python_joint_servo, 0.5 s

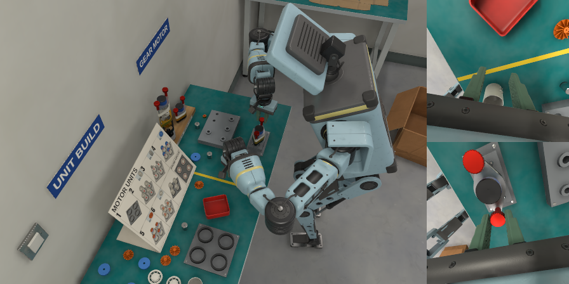R joints 112 24 -88 127 87 -93 -147, 337 -55 123, 0 -1 -100, 94 -34 0, 24. L joints 109 58 -87 120 85 -90 -69, 433 259 102, 0 0 -100, 75 -66 0, 40. Torso joints 408. Base. Camera 364 1060 1395, 11 -60 -79, -99 -13 -4
right.servo_j([1.963, 0.417, -1.536, 2.222, 1.526, -1.621, -2.559])
right.gripper.move(0.024)
left.servo_j([1.903, 1.008, -1.510, 2.097, 1.488, -1.564, -1.206])
left.gripper.move(0.040)
torso.move(0.408)
base.move(0.000, 0.000, 0.000)

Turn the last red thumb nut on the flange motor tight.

right.servo_j([1.979, 0.420, -1.537, 2.222, 1.540, -1.613, -2.164])
right.gripper.move(0.018)
left.servo_j([1.911, 1.009, -1.505, 2.101, 1.494, -1.570, -1.204])
torso.move(0.405)
